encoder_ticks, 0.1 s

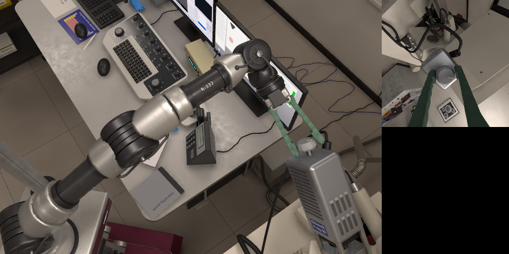R joints -36 52 17 37 -68 86 116, 690 310 1423, 65 -51 -57, 76 49 43, 49. Torso joints 381. Camera 512 -118 2279, -12 44 -89, 98 19 -4
1641,2637,2238,2468,1274,3032,3363,49,381

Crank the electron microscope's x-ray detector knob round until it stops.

1647,2625,2242,2501,1263,3014,3254,39,381
